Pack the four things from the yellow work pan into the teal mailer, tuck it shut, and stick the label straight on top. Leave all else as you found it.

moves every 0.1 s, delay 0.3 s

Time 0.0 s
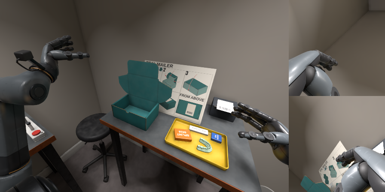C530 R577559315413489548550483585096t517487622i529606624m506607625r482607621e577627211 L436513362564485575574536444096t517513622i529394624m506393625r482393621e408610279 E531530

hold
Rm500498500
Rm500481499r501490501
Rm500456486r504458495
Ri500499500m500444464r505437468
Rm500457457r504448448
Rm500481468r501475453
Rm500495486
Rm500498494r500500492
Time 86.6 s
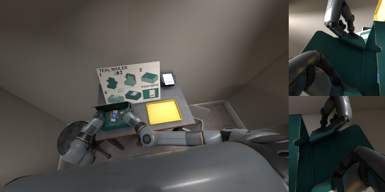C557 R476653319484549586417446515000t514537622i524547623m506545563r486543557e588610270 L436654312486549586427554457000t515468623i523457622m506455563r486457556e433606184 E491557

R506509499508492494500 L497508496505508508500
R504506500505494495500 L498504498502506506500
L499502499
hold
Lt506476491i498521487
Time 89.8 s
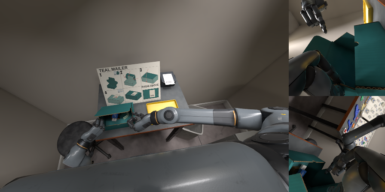C557 R484638304429541557448524418016t517523623i526569625m506543575r487540566e610585279 L435660309492530595415548478000t516469623i523457622m506455563r486457556e435609188 E491557

R496490500514478497500 Lt506487497i499512494
R495497497515481498500 Lt506485496i499515492
R495500497512486498500 Lt506482494i499518490
R497500499507492499500 Lt506487496i499512493
R499500500503497500500 Lt506490497i499510495
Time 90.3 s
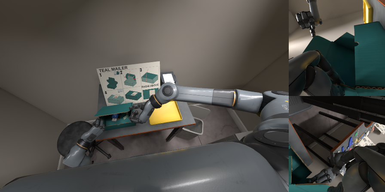C557 R484627304412542524495543410016t517523623i526569625m506543575r487540566e607577291 L435660309492530595415548478000t516469623i523456622m506455563r486457556e435609188 E491557

R500500500501499500500 Lt506488497i499512494
R500500500 Lt506485496i499515492
Lt506482494i499518490
R499500501 Lt507478492i499521487
R497500504499501500500 Lt507475491i498522486
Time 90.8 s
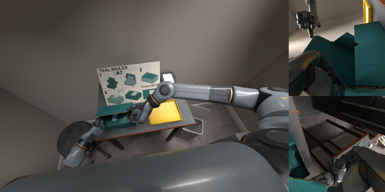C557 R483627303411541520503549413016t517523623i526569625m506543575r487540566e605577293 L435660309492530595415548478000t516469623i523457622m506455563r486457556e435609188 E491557

R495501506498501500500 Lt507477492i498521487
R491503508498501499500 Lt507485495i499514492
R487504508498501499500 Lt506490497i499510495
R484506507
R484507505499501500500 Lt506489497i499511494
R485506504 Lt506486496i499514492
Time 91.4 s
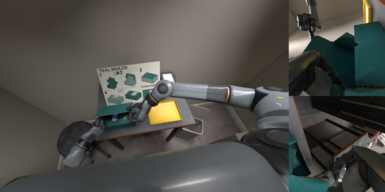C557 R480628306412542520502547412016t517523623i526569625m506543575r487540566e601579295 L435660309492530595415548478000t516468623i523457622m506455563r486457556e435609188 E491557

R488505503 Lt507483495i499517491
R492504502
R496502501t500504500i500496500 Lt506489497i499512494
R499501500t500505500 Lt506486496i499514492
Ri500496500 Lt507483495i499516491
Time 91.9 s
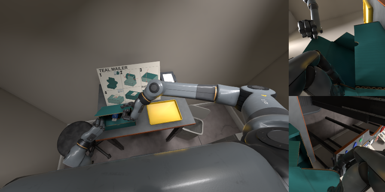C557 R473631308412542521501546411016t517523623i526569625m506543575r487540566e595583299 L435660309492530595415548478000t516468623i523456622m506455563r486457556e435609188 E491557

Rt500504500i500496500 Lt507480494i499519489
Rt500503500i500496500 Lt507478492i498521487
Rt500504500i500496500
Rt500504500i500495500 Lt506487496i499514492
Rt500504500i500495500 Lt506491498i499510495
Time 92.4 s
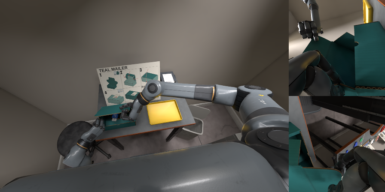C557 R472631308412542521501546411008t517529623i525564625m506543575r487540566e595583299 L435660309492530595415548478000t516468623i523457622m506455563r486457556e435609188 E491557

Rt500504500i500495500
Rt500504500i500495500
Rt500504500i500495500 Lt506487496i499513493
Rt500504500i500495500 Lt506490497i499511494
Rt500504500i500498500 Lt506487496i499513493
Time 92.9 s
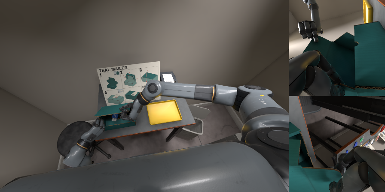C557 R472631308412542521501546411000t517534623i524557625m506543575r487540566e595583299 L435660309492530595415548478000t517469623i523456623m506455563r486457556e435609188 E491557

Rt500504500i500500499 Lt506484495i499516491
Rt500507498i499491497m500500499 Lt506482495i499518490
Rt502515494i499481492m500500497r500500497
Rt503523489i498473486 Lt506490498i499510495
Rt504524489i498474486m500500497r500500497 Lt506488496i499513493
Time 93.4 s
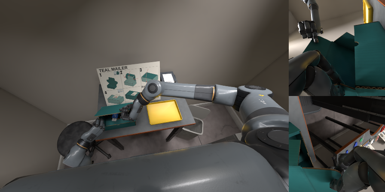C557 R472631308412542521501546411000t517539624i524554625m506544575r487540566e595583299 L435660309492530595415548478000t517469623i523456622m506455563r486457556e435609188 E491557

Ri498474486m500500497r500500497 Lt504492498i500508496
Rm500500497r500500497 Lt501498499i500502499
Rm500500497r500500497 L499500499t500501500i500499500
L498500498t500501500i500499500
Rm500500497r500501497 L497500497t500502500i500499500
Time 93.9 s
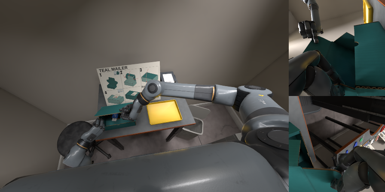C557 R472631308412542521501545411000t516540623i524551625m506544570r487540562e595583299 L435660309492530595415548478000t516469623i523456623m506455563r486457556e435609188 E491557

L497499496t500503500i500499501
L498497492t501507500i501490501m500501503r500501503
Rt505525489m500500497r500501498 L500495486t501508500i502479501m500502507r500501505
L500492482501500499500t501502500i502484499m500502507r500501505
L495486483502499495500t500505500i501487500m500500507r500501505
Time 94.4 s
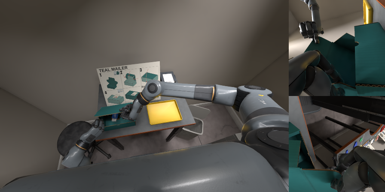C557 R472631308412542521501545411000t516540623i524551625m506544566r487541558e595583299 L434659307492530595415548478004t516473623i524450625m506455564r486458557e435608186 E491557

Rm500501499r500501500 L486479489503498489500t500509500i501491500m500499505r500501505
L474471499504496481500t500515500i501488501r500501505
L464465507505495475500t500517500i501485500m500500502
L459462513505494473500t500518500i502483500
L464465516502494475500t500517500i502483500m500500501
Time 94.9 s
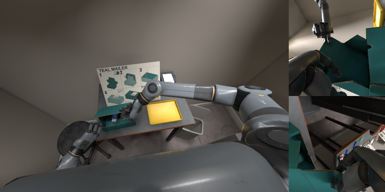C557 R472631309412542521501546411000t516540623i524551625m506544563r486543557e594583299 L428650300494528596425562477026t517485623i526428625m506456574r487460565e435604181 E491557

L478474521495495480500t500518498i501483500
L494485526486498488500i501486500
L511496532477501496500i501489499
L522504536471503501500
L526507537468504503500
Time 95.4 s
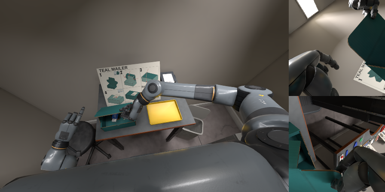C557 R472631308412542521501546411000t516540623i524551625m506545563r486543557e595583299 L414635310498535594456584468066t517511622i528401625m506456575r487460566e430605183 E491557

L527508536468504503500
L526508534470504503500
Rt507525489 L523508533472504503500e422452577
L519508530474504504500e441450582
L515509527476503504500e463455579
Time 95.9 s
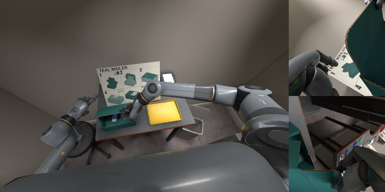C557 R472631309412542521501546411000t516540623i524551625m506545563r486543557e595583299 L426639327502575566452558435071t517513622i529396624m506456575r487460567e405599193 E491557

L514508526476503504500e480464574
L515507527476503503500e494474571
L518508528475504503500e506487567
L521508530474504503500e517497568
L525508530471503504500
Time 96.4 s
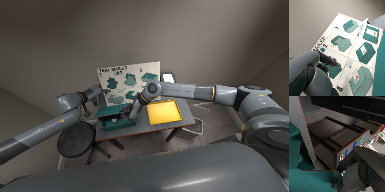C557 R472631308412542521501546411000t516540623i524551625m506545563r486543557e595583299 L436644342500596526445522420071t517513622i529396624m506456575r487460567e379578234 E491557

L527508522471502507500
L526507507474501512500
R500500500 L523509491476500517500
L521508480478498521500
L518510478481498521500
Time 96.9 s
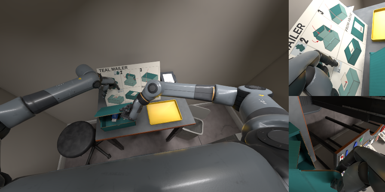C557 R472631308412542521501545411000t516540623i524551625m506545563r486543557e595583298 L449650353489595472441471424071t517513622i529396624m506456575r487460567e393575274 E491557

L515513481484499518500
L511517485488499513500
L506521490493499508500
L503520493
L501515494
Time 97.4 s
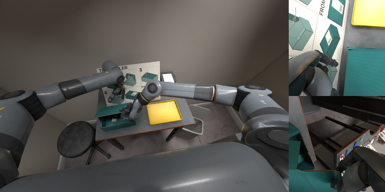C557 R472631309412542521501546411000t516540623i524551625m506545563r486543557e594583299 L457655343463574444458433439071t517513622i529396624m506456575r487460567e407576288 E491557

L500509495
L501504496
L501501497
hold
hold
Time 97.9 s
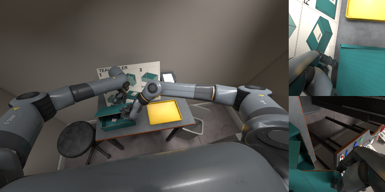C557 R472631309412542521501546411000t516540623i524551625m506545563r486543557e595583299 L458662339460570441461429441071t517513622i529396624m506456575r487460567e413580289 E491557

Li500499499
hold
Li500498499
hold
hold
Li500496498
hold
hold
Li500496498
hold
Li500495498
Rt507525488
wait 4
Li500497499
Li500499500
Li500501500
hold
hold
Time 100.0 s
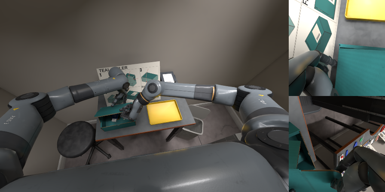C557 R472631309412542521501546411000t516540623i524551625m506545563r486543557e595583299 L458663339460570441461429441072t517513622i529393623m506456575r487460567e413580289 E491557

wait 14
Rt508525489
hold
hold
hold
hold
hold
hold
hold
hold
hold
R500502499503500501500
R501504498506500501500
R502507497511499502500
R502509496515499502500 L499499500499499500500
R502511496517499503500 L499499500499498500500
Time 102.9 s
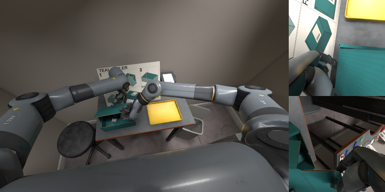C557 R472631308412541521501547412000t517539623i524551625m506545563r486543557e595583298 L458663339460570441461429441071t517513622i529395623m506456575r487460567e413580289 E491557

R503513496518499503500 L500499500
R503515497519499503500
R502517498519500503500 L500500499500500500500i499503500
R501520499518500503500 Li499506501
R501521501518500503500 Li499508502
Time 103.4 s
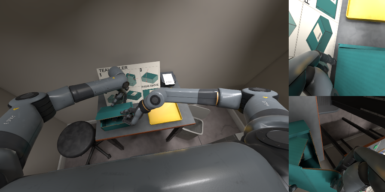C557 R473635306409530529499568427000t517539623i524551625m506545563r486543557e598583296 L458662339461570440463429441072t517513622i529393623m506456575r487460567e413580289 E491557

R500523504518500503500 Li499511504
R499523507517501503500 Li498514505
R499521508513501502500 Li498516505
R500519507510500501500t507519492i498481491 Li498517504
R500515505505500500500t503506498i499494497
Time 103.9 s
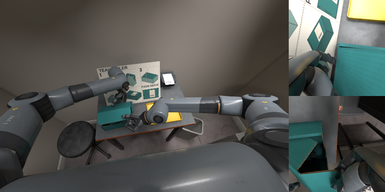C557 R473644305407513535494588453000t516540623i524550625m506545563r486543557e600586292 L458662339462570440464429440073t517513622i529392622m506456575r487460567e413580289 E491557

R500512504500501499500t502499500i500501500 L500500497499500499500
R500508502497502498500t502499500i500502500
R500506500495502498500t503499500i500503500
R499504499494501498500t504499500i500503500 L501500497500500500500
R499504499494501498500t505496500i501507500m500500502r500499501
